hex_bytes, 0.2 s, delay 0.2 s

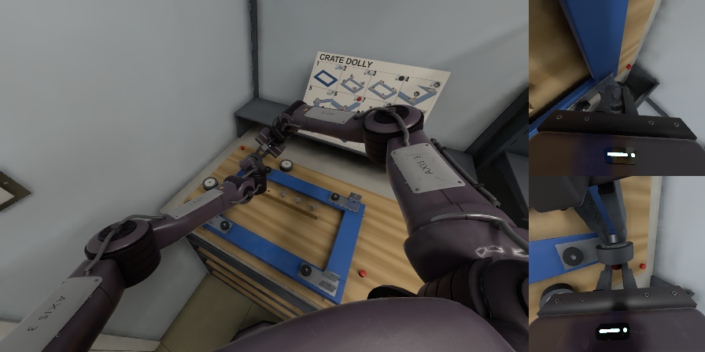R -20 554 630, -47 85 25, -74 -53 42, 17. L -52 560 578, -13 47 87, -59 -74 32, 17. Base. Camera 640, 0 74 67, 100 0 0

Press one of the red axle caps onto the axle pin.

7B58017FA800800800FFF8228027E2800800800FFF800800800
